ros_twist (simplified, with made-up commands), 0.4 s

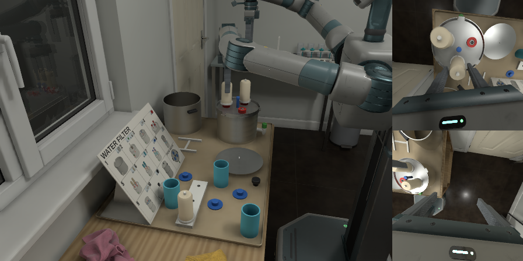R 525 -471 404, 0 0 -100, 0 -100 0, 128. L 590 -177 256, 0 0 -100, -25 97 0, 61. Base. Camera 362 1202 790, 24 -84 -48, -97 -25 -3

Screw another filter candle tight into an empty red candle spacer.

right_twist: {linear: {x: 0.000, y: 0.000, z: 0.000}, angular: {x: 0.00, y: 0.00, z: 0.00}}
right_gripper: {position: 0.128}
left_twist: {linear: {x: -0.001, y: 0.002, z: 0.000}, angular: {x: 0.00, y: -0.02, z: 0.02}}
left_gripper: {position: 0.043}
cmd_vel: {linear: {x: 0.000, y: 0.000}, angular: {z: 0.000}}
